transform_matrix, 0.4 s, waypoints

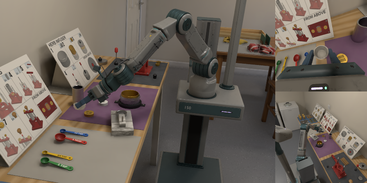R 545 -521 85, 15 -77 -62, -97 2 -25, 50. Base. Camera 1668 -103 651, -91 -14 -39, -17 98 4
matrix: -0.206 -0.967 0.148 0.545 -0.637 0.018 -0.770 -0.521 0.742 -0.253 -0.620 0.085; gripper: 0.050
base: 0.000 0.000 0.000

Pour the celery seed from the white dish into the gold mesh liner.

matrix: 0.164 -0.963 0.214 0.560 -0.599 -0.270 -0.754 -0.569 0.784 -0.004 -0.621 0.038; gripper: 0.040
